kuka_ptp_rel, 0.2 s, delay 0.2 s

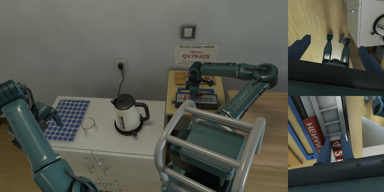R joints 47 127 -61 119 108 -72 155, 216 -526 66, 0 0 -100, -36 93 0, 22. L joints 140 2 -131 33 -35 115 -155, 506 127 400, 0 0 -100, 0 -100 0, 110. Torso joints 362. Base. Camera 36 242 934, 37 -56 -74, -88 -48 -8

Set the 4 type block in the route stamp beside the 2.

R: PTP_REL {A1 0.06, A2 0.14, A3 -0.02, A4 0.16, A5 0.07, A6 0.06, A7 0.01}
R: GRIP(36.9)
L: PTP_REL {A1 0.17, A2 0.26, A3 0.02, A4 0.44, A5 0.02, A6 -0.16, A7 0.08}
